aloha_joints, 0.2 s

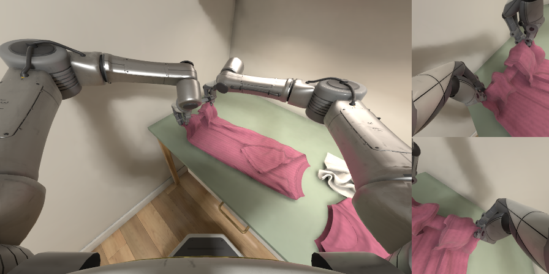R joints 78 36 -76 81 71 -48 25, 781 -22 868, 0 0 -100, 75 66 0, 0, tips 17 43 135, 27 56 136, 7 56 136, -11 51 131. L joints 90 42 -87 97 -120 87 -71, 634 96 868, 0 0 -100, -85 -53 0, 0, tips 17 -43 135, 24 -58 136, 5 -57 137, -11 -51 132. Torso joints 636. Base. Head 0 49. Camera 135 0 1331, 65 0 -76, 0 -100 0
[1.577, 0.730, -1.523, 1.698, -2.095, 1.526, -1.233, 0.00, 0.017, -0.043, 0.135, 0.024, -0.058, 0.136, 0.005, -0.057, 0.137, -0.011, -0.051, 0.132, 1.362, 0.626, -1.327, 1.410, 1.231, -0.841, 0.432, 0.00, 0.017, 0.043, 0.135, 0.027, 0.056, 0.136, 0.007, 0.056, 0.136, -0.011, 0.051, 0.131, 0.636, 0.000, 0.000, 0.000, 0.000, 0.851]

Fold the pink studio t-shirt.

[1.576, 0.734, -1.523, 1.703, -2.095, 1.526, -1.231, 0.00, 0.022, -0.080, 0.116, 0.021, -0.036, 0.126, 0.005, -0.044, 0.130, -0.011, -0.052, 0.131, 1.363, 0.623, -1.327, 1.406, 1.231, -0.842, 0.431, 0.00, 0.022, 0.079, 0.116, 0.019, 0.033, 0.125, 0.006, 0.045, 0.130, -0.011, 0.051, 0.131, 0.636, 0.000, 0.000, 0.000, -0.003, 0.851]
